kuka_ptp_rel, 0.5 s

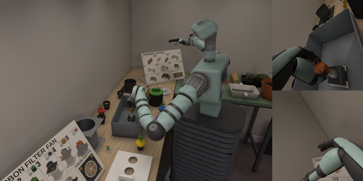R joints -15 66 47 110 113 -42 71, 442 -479 388, 62 77 -15, 78 -62 5, 81, tips 13 -10 103, 18 89 104, 3 90 105. L joints 21 59 -18 128 74 -83 42, 435 238 103, 5 3 -100, -86 50 -2, 23, tips 13 -23 104, 20 -58 105, 6 -58 105. Torso joints 248. Base. Camera -148 1176 829, 44 -76 -47, -87 -50 -1

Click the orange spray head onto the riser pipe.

R: PTP_REL {A1 0.13, A2 0.10, A3 -0.21, A4 -0.10, A5 -0.08, A6 0.09, A7 0.00}
L: PTP_REL {A1 -0.17, A2 -0.32, A3 -0.31, A4 -0.66, A5 -0.59, A6 0.65, A7 -0.70}
L: GRIP(8.1)
